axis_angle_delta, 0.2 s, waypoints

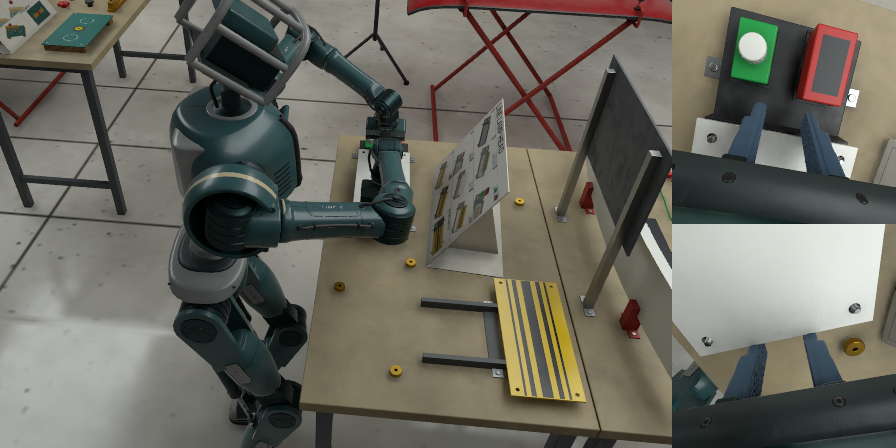R 361 102 60, -2 -18 -98, 100 -10 0, 36. L 392 451 64, 5 36 -93, 100 -9 2, 36. Base. Camera 215 -1078 1092, 2 75 -66, 100 0 3

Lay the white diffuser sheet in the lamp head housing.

right position: -0.1 1.0 -0.6; rotation: 0.98 -0.12 -0.17 2.0; gripper: 3.6
left position: -0.1 -1.2 -0.8; rotation: -0.97 0.15 -0.21 1.8
base: 0.0 0.0 0.0
